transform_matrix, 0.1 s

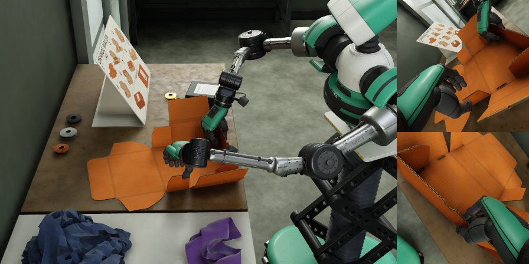R 466 -103 26, -28 3 -96, 94 20 -27, 0, tips 16 40 124, 18 53 125, 5 51 124, -12 47 121, -28 50 109. L 645 92 98, 10 -24 -96, 0 97 -25, 30, tips 15 -25 124, 21 -71 125, 4 -70 125, -13 -71 122, -28 -73 109. Base. Camera 919 1228 1011, -23 -80 -56, -96 27 1
right matrix: -0.185 0.941 -0.284 0.466 0.979 0.202 0.033 -0.103 0.088 -0.272 -0.958 0.026; gripper: 0.000; thumb: 0.016 0.040 0.124; index: 0.018 0.053 0.125; middle: 0.005 0.051 0.124; ring: -0.012 0.047 0.121; little: -0.028 0.050 0.109
left matrix: -0.995 -0.003 0.105 0.645 -0.028 0.969 -0.244 0.092 -0.101 -0.246 -0.964 0.098; gripper: 0.030; thumb: 0.015 -0.025 0.124; index: 0.021 -0.071 0.125; middle: 0.004 -0.070 0.125; ring: -0.013 -0.071 0.122; little: -0.028 -0.073 0.109
base: 0.000 0.000 0.000

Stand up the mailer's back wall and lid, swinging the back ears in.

right matrix: -0.184 0.936 -0.299 0.462 0.979 0.202 0.030 -0.103 0.088 -0.287 -0.954 0.019; thumb: 0.018 0.068 0.110; index: 0.020 0.035 0.117; middle: 0.004 0.047 0.122; ring: -0.012 0.045 0.120
left matrix: -0.995 -0.004 0.104 0.646 -0.029 0.969 -0.244 0.092 -0.100 -0.246 -0.964 0.097; gripper: 0.018; thumb: 0.016 -0.036 0.122; index: 0.021 -0.065 0.124; middle: 0.004 -0.066 0.124
